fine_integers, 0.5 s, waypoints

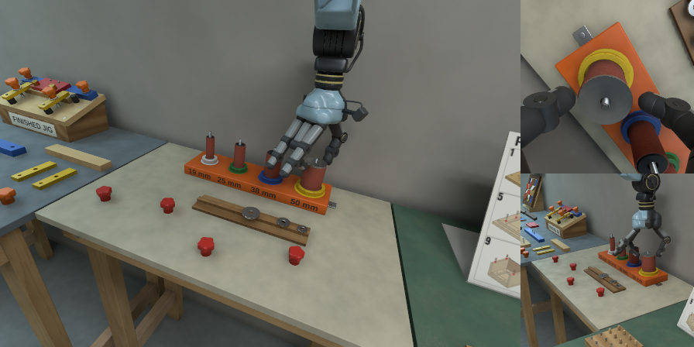R 633 -486 111, -6 -6 -100, -64 77 -1, 62, tips 0 -44 169, 30 125 156, 0 41 170, -30 117 164. Camera 49 -370 384, 87 2 -49, 9 -99 12
63301,-48632,11054,10465,-28737,574,6189,0,-4375,16863,3034,12533,15639,0,4144,17038,-3034,11692,16372

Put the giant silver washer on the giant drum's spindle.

62137,-47361,15307,10464,-28738,574,5165,0,-4015,16376,3034,12475,15716,0,3739,16457,-3034,12481,15654
